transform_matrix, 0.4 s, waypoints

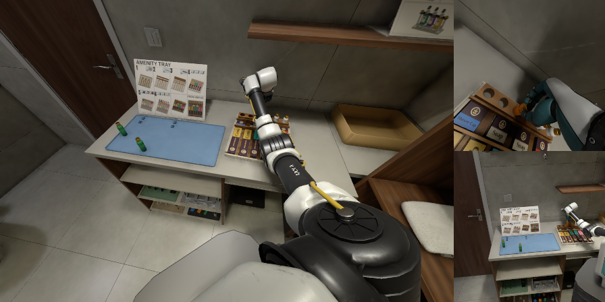R 593 -582 121, -4 -5 -100, 70 -71 0, 12, tips 15 32 125, 22 60 124, 4 59 123, -10 40 66, -22 39 59. Base. Head -32 47. Camera 83 -47 579, 55 -36 -76, -52 -85 2
matrix: 0.713 0.700 -0.043 0.593 0.698 -0.714 -0.048 -0.582 -0.064 0.004 -0.998 0.121; gripper: 0.012; thumb: 0.015 0.032 0.125; index: 0.022 0.060 0.124; middle: 0.004 0.059 0.123; ring: -0.010 0.040 0.066; little: -0.022 0.039 0.059
base: 0.000 0.000 0.000
head: -0.551 0.815

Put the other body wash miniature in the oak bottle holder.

matrix: 0.712 0.700 -0.042 0.592 0.700 -0.714 -0.024 -0.584 -0.047 -0.012 -0.999 0.118; gripper: 0.000; thumb: 0.015 0.038 0.124; index: 0.021 0.058 0.124; middle: 0.004 0.057 0.122; ring: -0.010 0.040 0.065; little: -0.021 0.039 0.059
base: 0.000 0.000 -0.001
